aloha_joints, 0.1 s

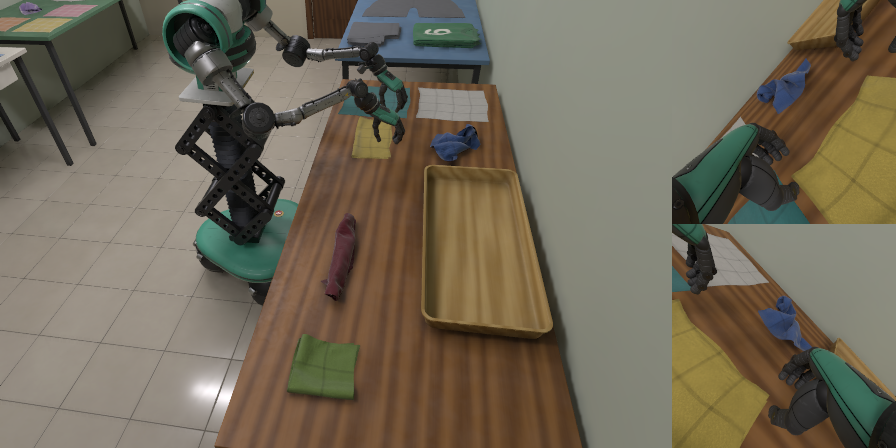R joints 43 24 -43 84 27 -65 25, 598 -112 859, 1 0 -100, 98 22 1, 39, tips 15 20 124, 21 74 125, 4 74 125, -13 75 122, -28 76 109. L joints 36 18 -28 81 27 -66 3, 599 132 851, 0 0 -100, -94 35 1, 40, tips 15 -19 124, 21 -75 126, 4 -74 125, -13 -75 121, -28 -77 109. Torso joints 301. Base. Camera 644 -1497 1680, -13 74 -66, 99 14 -3
[0.631, 0.313, -0.480, 1.420, 0.474, -1.161, 0.057, 0.42, 0.015, -0.019, 0.124, 0.021, -0.075, 0.126, 0.004, -0.074, 0.125, -0.013, -0.075, 0.121, -0.028, -0.077, 0.109, 0.743, 0.424, -0.744, 1.464, 0.467, -1.131, 0.432, 0.41, 0.015, 0.020, 0.124, 0.021, 0.074, 0.125, 0.004, 0.074, 0.125, -0.013, 0.075, 0.122, -0.028, 0.076, 0.109, 0.301, 0.000, 0.000, 0.000]

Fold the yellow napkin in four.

[0.633, 0.342, -0.481, 1.421, 0.582, -1.162, -0.076, 0.42, 0.015, -0.019, 0.124, 0.021, -0.075, 0.126, 0.004, -0.075, 0.125, -0.013, -0.075, 0.121, -0.028, -0.077, 0.109, 0.715, 0.480, -0.725, 1.533, 0.515, -1.134, 0.396, 0.40, 0.015, 0.020, 0.124, 0.021, 0.074, 0.125, 0.004, 0.073, 0.125, -0.013, 0.074, 0.122, -0.028, 0.076, 0.109, 0.301, 0.000, 0.000, 0.000]
